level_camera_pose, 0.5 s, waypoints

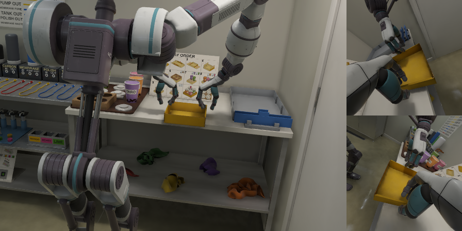R 218 568 1671, 6 100 -4, -93 7 37, 27, tips 22 34 154, 30 82 155, 6 81 155. L -4 566 1698, -4 100 7, -99 -3 -16, 27, tips 21 -35 153, 30 -82 154, 6 -81 154. Base. Camera 1452, 2 35 93, 100 -6 0
R555642668506600496407507537027t500500500i500500500m500500500 L499641675496600507401497484027t500500500i500500500m500500500 B500500500

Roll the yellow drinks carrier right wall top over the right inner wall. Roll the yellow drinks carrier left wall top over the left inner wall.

R557641666506600496415507553027i500499500 L497640673493600499405493469027t500499500
